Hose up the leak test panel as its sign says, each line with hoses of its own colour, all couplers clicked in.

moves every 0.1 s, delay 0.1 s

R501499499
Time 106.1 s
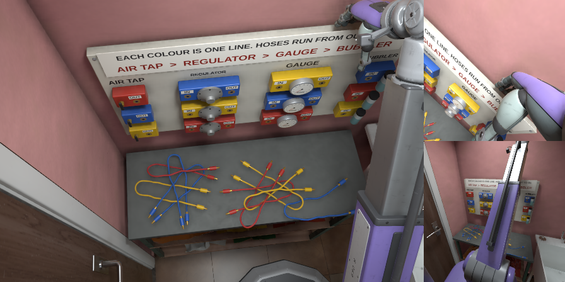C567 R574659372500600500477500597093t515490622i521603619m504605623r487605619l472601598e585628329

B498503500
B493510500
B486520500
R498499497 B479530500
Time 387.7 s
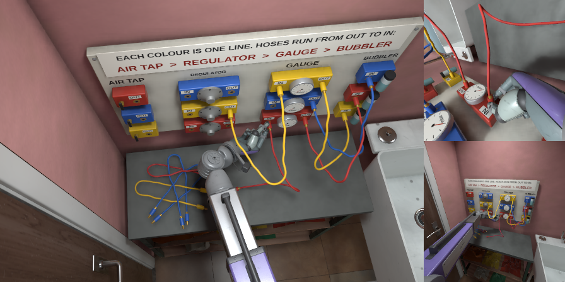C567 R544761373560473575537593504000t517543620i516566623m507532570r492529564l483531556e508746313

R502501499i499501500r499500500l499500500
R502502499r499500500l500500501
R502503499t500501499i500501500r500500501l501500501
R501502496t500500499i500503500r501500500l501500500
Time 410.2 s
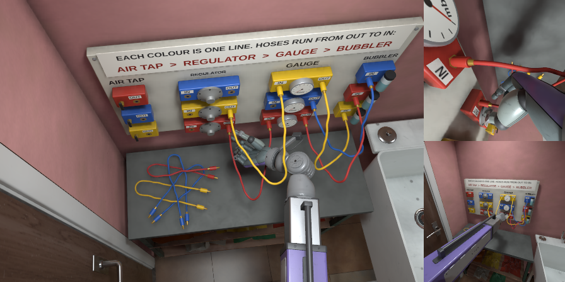C567 R520762363421487560483599498011t515526622i515569623m506536587r491532579l481533573e559738307

R512489484l501500499
Rl501499498
Rr500500499l501499498
R500499500
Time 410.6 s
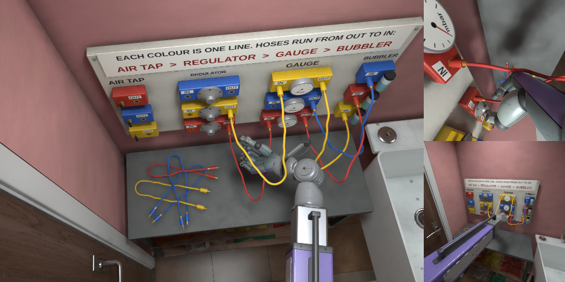C567 R524758358421487560483599498011t515526622i515569623m506536587r491531578l481532572e563735301

hold
hold
hold
hold
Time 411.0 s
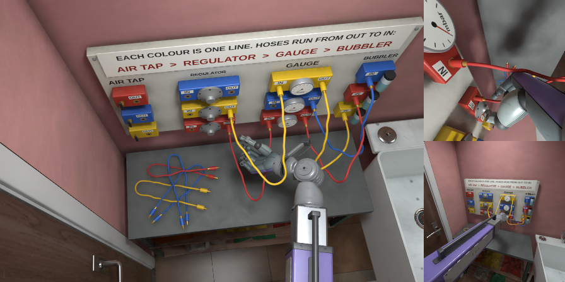C567 R524758358421487560483598498011t515526622i515569623m506536587r491532578l481532571e563735301

hold
R500499488498497501500t500501500i500499500
R498499476495493501500t500505499i500498500m500500499l501500499
R497499464493489502500t501512496i501491498m500499496r500499497l501500497
R495499457492487503500t499500500i499500500m500500499r500499500l501501500
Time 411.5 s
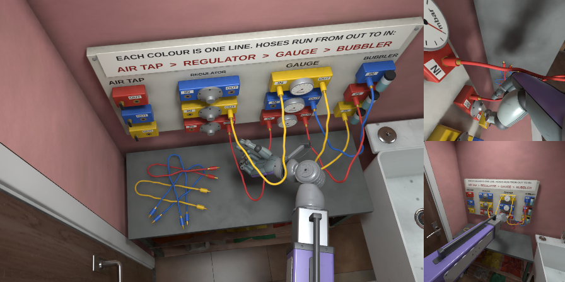C567 R523758354419488557482598494009t515528622i515568623m506536587r491532578l481532571e563735299

R491499452491485503500t499496501m500500501r500500501
R487499450490483503500i499504501
R483501450490482503500i500501500
R479503451490481503500
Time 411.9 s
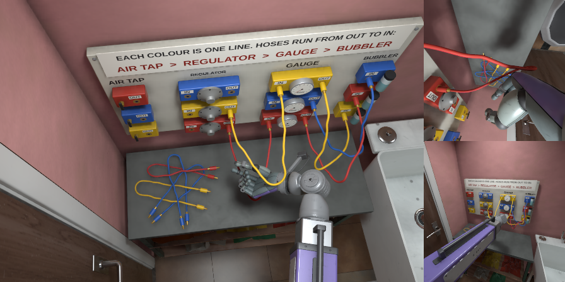C567 R519758335410491542481596479008t515528622i515568623m506536586r491531578l482532570e564734292

R475505452490481502500
R472507454491481500500
R470510455492481498500
R468513457492480497500
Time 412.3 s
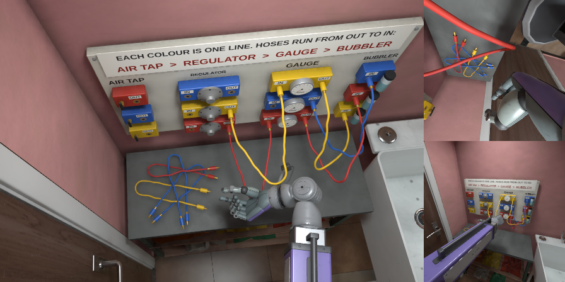C567 R509760315402493520485591462009t514528622i515567623m506536587r491531578l482533571e559735288

R468516460493481494500
R468519463495482492500
R470522466497483490500
R472524470498483488500
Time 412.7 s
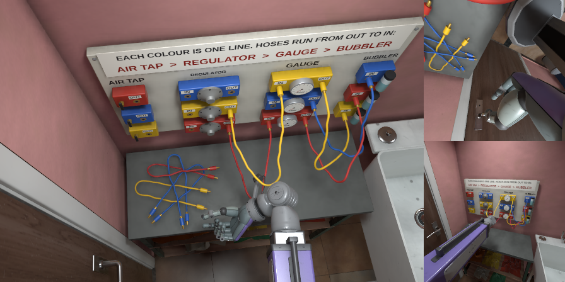C567 R496767298400500495503588452009t514528622i515567623m506536587r491531578l482533571e546738286

R476523474499484486500
R478523477501485486500
R483522481503487485500
R486521485504488485500
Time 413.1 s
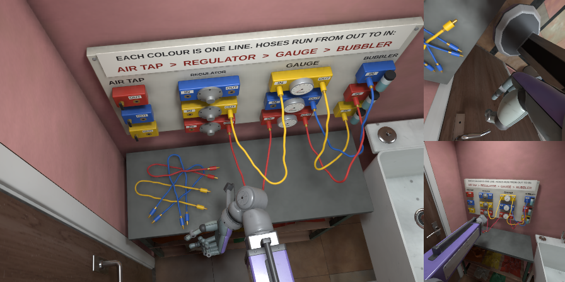C567 R485778287405518474529584454009t514528622i515567623m506536587r491531578l482533571e530740285

R489519489505489485500
R491518493506489484500
R494517498507489484500
R495515502508490484500
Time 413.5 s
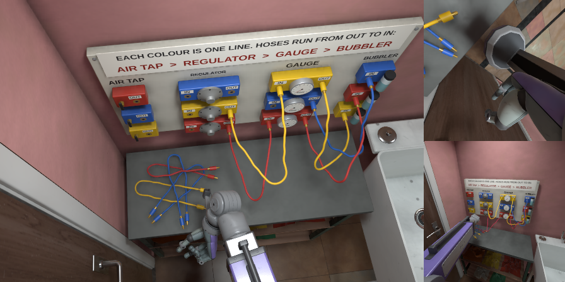C567 R480787281417539461553578466009t514528622i515567623m506536587r491531578l482533571e516741284

R496514506508490485500
R496512509508490485500
R496512513508490485500
R495511516509491485500
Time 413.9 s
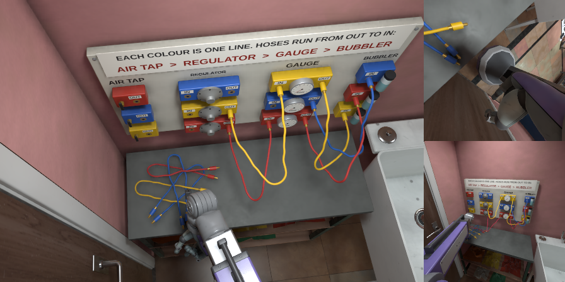C567 R479794283434560455572567483009t514528622i515567623m506536587r491531578l482533571e503741285

R494510520509491484500
R493509523508491484500
R491509526507491484500
R489509527507491484500
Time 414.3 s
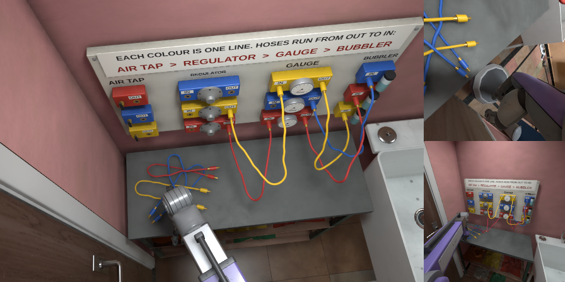C567 R477799291456577455587550500009t514528622i515567623m506536587r491531578l482533571e489742289

R487509529507491484500
R486508530507491485500
R486506529507492485500
R486505526506493487500
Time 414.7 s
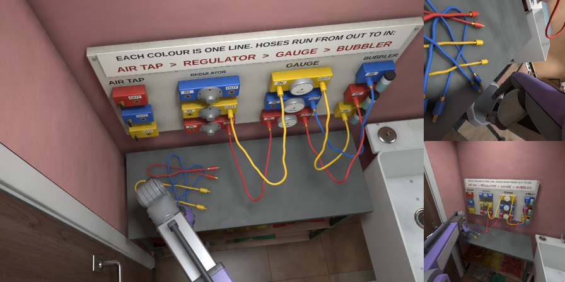C567 R473803304480589458595529515009t514528622i515567623m506536587r491531578l482533571e472746296

R488504521505494489500
R490502515504495492500
R495500508
hold
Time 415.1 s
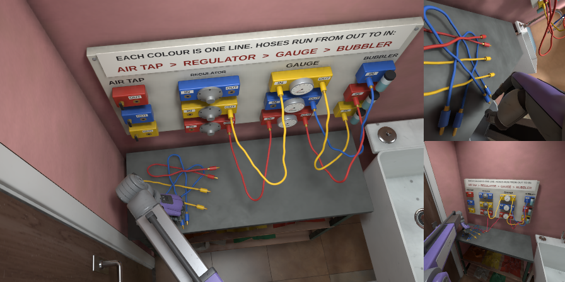C567 R468805313498593463596512525009t514528622i515567623m506536587r491531578l482533571e459750301

R501499500500500500500
hold
hold
R508506498502501499500
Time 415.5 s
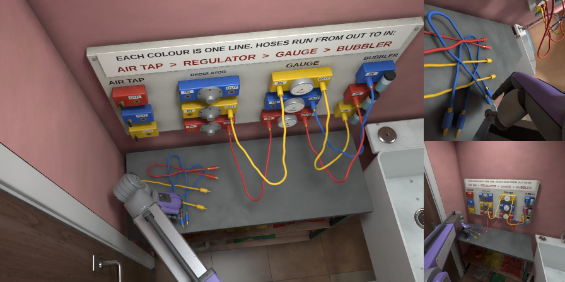C567 R468805314500593464596510526009t514528622i515567623m506536587r491531578l482533571e458750302

R513513497504502498500
R514518495505502497500
R510518494504502498500
R505516494
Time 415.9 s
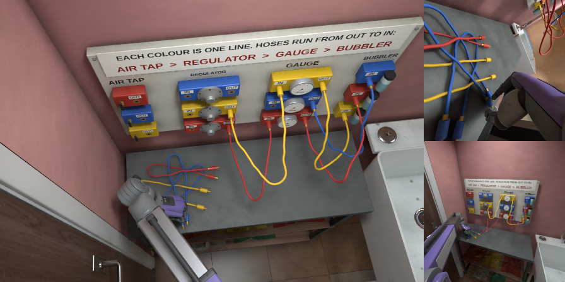C567 R471810313502595468597507524009t514528622i515567623m506536587r491531578l482533571e460755300

R503513495
R501507497
R501503498500500500500
hold
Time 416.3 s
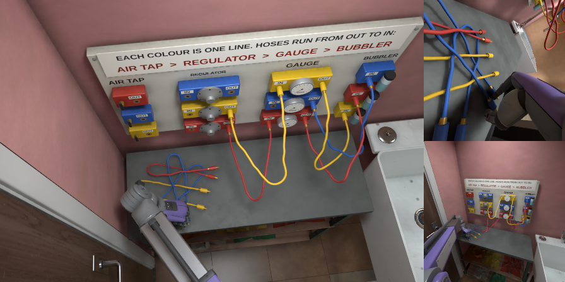C567 R473816311502595469597506523009t514528622i515567623m506536587r491531578l482533571e461760297

hold
hold
Rt501503500i500501500
Rt500506500i500498500
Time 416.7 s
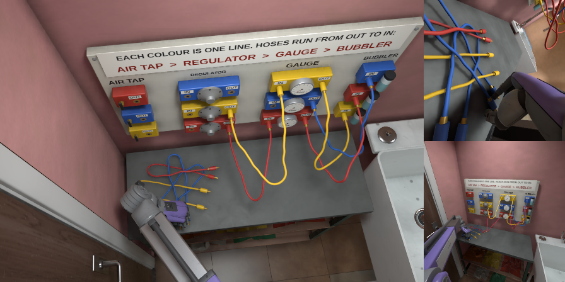C567 R473816311502595469597505523009t514528622i515567623m506536587r491531578l482533571e461760297

hold
Rt500505500
Rt500505500i500497500
Ri500496499
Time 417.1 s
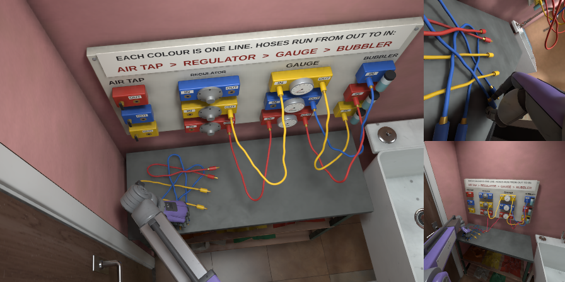C567 R473816311502595469597505523002t515534622i515566623m506536587r491531578l482533571e461760297

Rt500504500i501495499
Rt500501499i500501500
Rt501511495i501491498m500499498r500499497l501499499
Rt503521490i503480494m500498496r500499496l501499496
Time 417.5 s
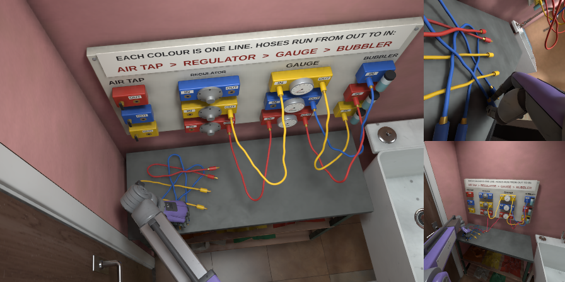C567 R473816311502595469597505523000t515536622i516563622m506536587r491531578l482533571e461760297

Rt504525487i505472490m500498496r500499496l502499496
Rm500498496r500499496l502499496
Rm500498496r500499496l502500496
Rm501498496r500499496l501499496
Rt503524488m501499496r500499496l501499496
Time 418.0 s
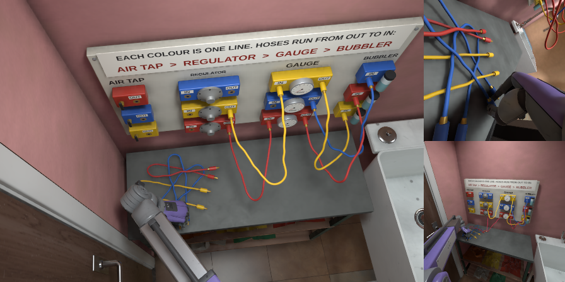C567 R473816311502595469597505523000t515539621i516562622m506534581r492530573l483531564e461760297

Rm500499496r500499496l501499496
Rt501513495i502487497m500499499r500500499l500500499
Rt501500500i500501500m500500502r500501502l500501502
Rt500499500
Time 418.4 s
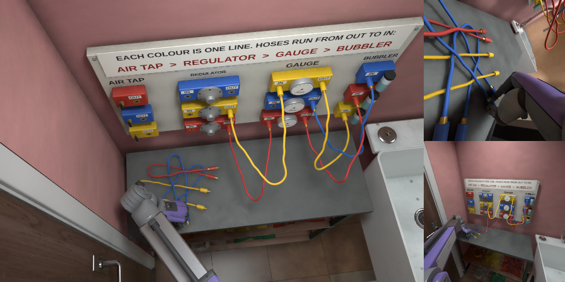C567 R473816311502595469597505523000t515538621i516562622m507533579r492529570l483530560e461760297

Ri500501500
Rt500500499l500500501
Rt500499500i500501500
Rt500499500
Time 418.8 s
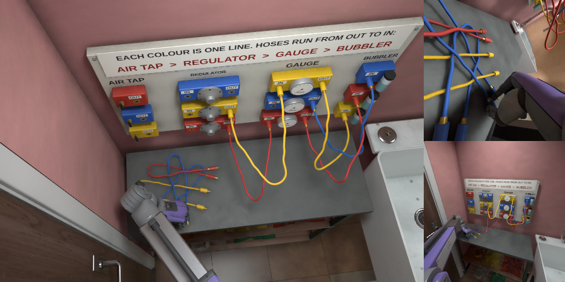C567 R473816311502595469597505523000t515536621i516564622m507533581r492530572l483531562e461760297

hold
hold
hold
R501500500t500496500i500502500m500501503r500500503l500500503
R501501500t500494500r500501503
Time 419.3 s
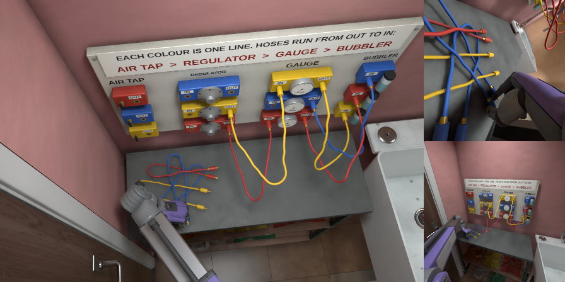C567 R473816311502595469597505523000t515535621i516565622m507533581r492530572l483531563e461760297

Rm499502504r499501503
Rr499501503l500500503
Rl500501503
Rm500501501
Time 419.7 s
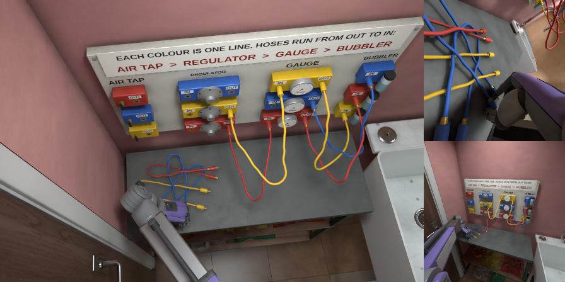C567 R473816311502595469597505523006t515530621i516566622m506535585r491531577l483530567e461760297

Rl500501502
hold
Rt500502501i499502501m500501501l499501503
Rt500503501i499500501
Rt500504500i500499500
Rt500505500i501495500
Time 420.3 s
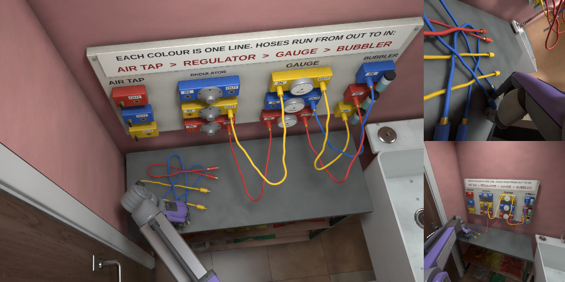C567 R473816311502595469597505523006t515531622i515568623m506536587r491531578l482532570e461760297

Rt500505500
hold
Rt500504500i500496499
Rt501508496i501490498m500499499r500500498l501500499
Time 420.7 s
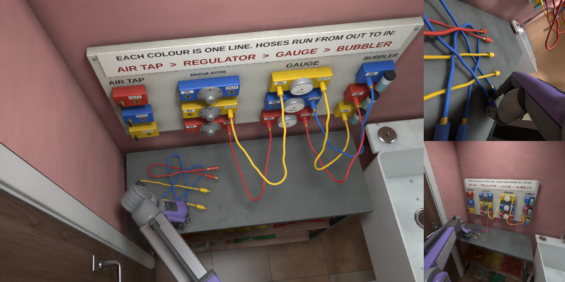C567 R473816311502595469597505523000t515536622i516564623m506537587r491531578l482532570e461760297

Rt502518491i503480494m500498496r501499496l501499497
Rt503526486i505472490l502499496
Rm500498496r500499496l502499496
Rt503526487i505472489m501498496r500499496l502500496
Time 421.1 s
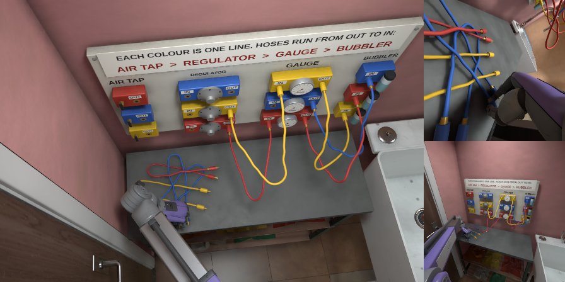C567 R473816311502595469597505523000t515538621i516561622m506535584r492531576l482531567e461760297

Rm501498496r500499496l501499496
Rm500499496r500499496l501499496
Rt504526487m500499496r500499496l501499496
Rm500499496r500499496
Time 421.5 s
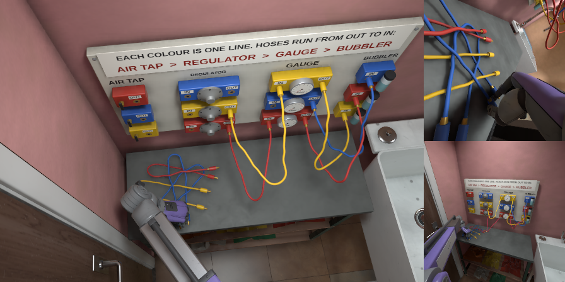C567 R473816311502595469597505523000t515538621i516561622m507533580r492529571l484530562e461760297

R501498500500499500500m500499496r500499496
R503493501498495498500t505526487m500499496r500499496l500501499
R505487502497491496500m500499496r500500496
R507481503495487495500
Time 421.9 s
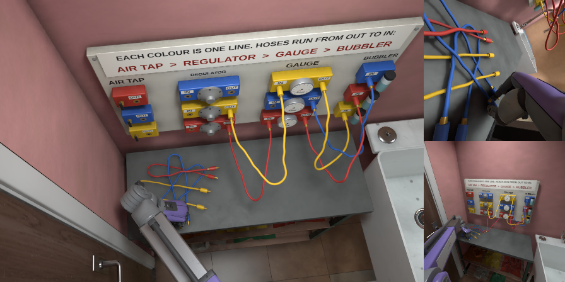C567 R473815311504595468596505526000t515538621i516561622m507532575r492528568l484530558e461760297

R508477503494485495500m500500497r500500497l500501499
R509474504493483494500
R509474504493483494500
R509475504493483493500
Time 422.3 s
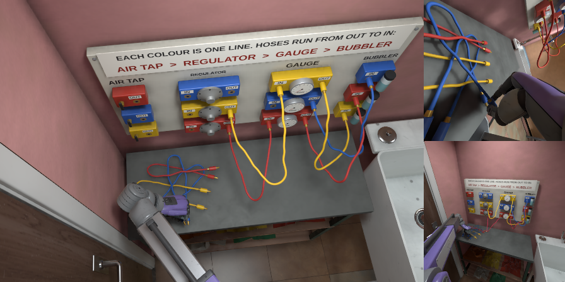C567 R476807313518591463589501545000t515538621i516561622m507532571r492528565l483531556e460754297

R509474504494483493500m500501499r500501498
R509473505494483492500
R509473505493483492500
R509473505493483491500
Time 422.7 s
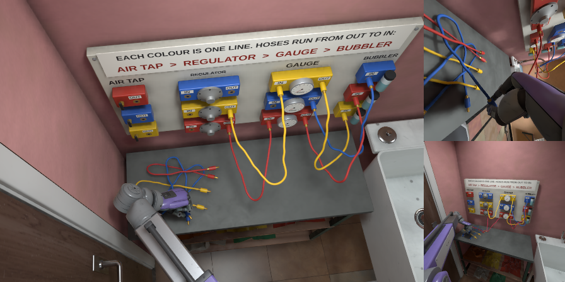C567 R480796315536585461576498565000t515538621i516561622m507532570r492529564l483531556e459748295

R509472505494484490500
R508472505494485489500
R508471505494485489500
R508470505494485488500
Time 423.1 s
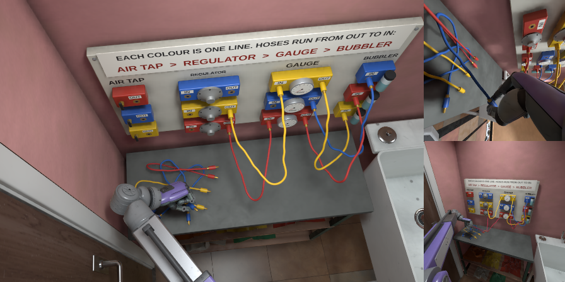C567 R484785317555575463559496580000t515538621i516561622m507533570r492529564l483531556e459743292

R508470505495485488500
R507469505496485487500
R507468505496486487500
R505467505497486486500
